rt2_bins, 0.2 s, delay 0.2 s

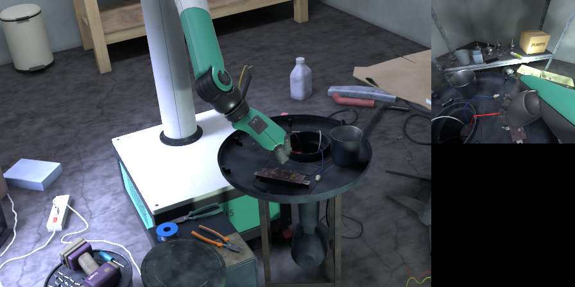R 483 86 515, -27 41 -87, 95 23 -19, 0, tips 21 51 154, 25 67 155, 9 55 83. Camera 1606 -486 1303, -81 29 -51, 39 91 -11

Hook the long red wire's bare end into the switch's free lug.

0 129 127 125 128 128 128 255 128 128 128 128 128 128 128 128 128
